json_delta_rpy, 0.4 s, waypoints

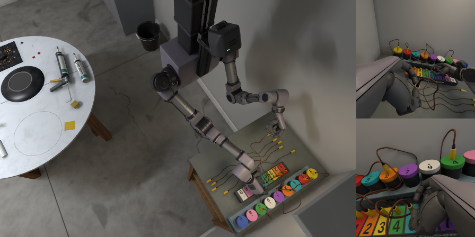R 765 -6 57, 15 71 -69, 93 -34 -14, 8, tips 15 31 108, 22 63 109, 5 44 72, -11 41 64, -27 38 59. L 562 145 206, 9 -71 -70, -96 -24 12, 0, tips 15 -35 108, 22 -57 109, 5 -45 62, -12 -43 56, -28 -40 51. Base. Camera 598 -484 1367, -32 21 -92, 56 83 -1

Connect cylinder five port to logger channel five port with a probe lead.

{"right": {"position": {"x": -42.4, "y": -59.8, "z": 71.2}, "rotation": {"roll": -0.2, "pitch": -0.1, "yaw": 2.0}, "grip": 0.09, "thumb": {"thumb_x": 0.4, "thumb_y": -1.4, "thumb_z": -0.1}, "index": {"index_x": 0.4, "index_y": 1.0, "index_z": 0.1}, "middle": {"middle_x": 0.0, "middle_y": -0.4, "middle_z": 1.6}, "ring": {"ring_x": -0.2, "ring_y": -0.2, "ring_z": 1.7}, "little": {"little_x": 0.0, "little_y": -0.5, "little_z": 0.9}}, "left": {"position": {"x": -0.2, "y": -0.2, "z": -0.4}, "thumb": {"thumb_x": 1.5, "thumb_y": -6.9, "thumb_z": -3.0}, "index": {"index_x": -1.0, "index_y": 7.0, "index_z": -3.9}, "middle": {"middle_x": 0.0, "middle_y": 0.0, "middle_z": -0.1}, "ring": {"ring_x": 0.2, "ring_y": -0.3, "ring_z": 0.2}, "little": {"little_x": 0.3, "little_y": 0.3, "little_z": 0.5}}}
